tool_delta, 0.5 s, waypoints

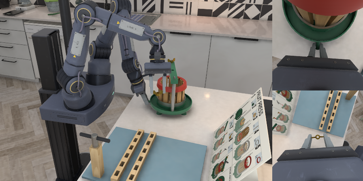R 87 572 1016, 1 90 -44, -100 0 -2, 41. L 47 755 1228, 37 93 -2, -4 0 -100, 13. Base. Camera 789, -1 49 87, 100 1 0

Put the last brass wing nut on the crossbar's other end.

R441431418501500498490 L500500500500500500487 B500500500
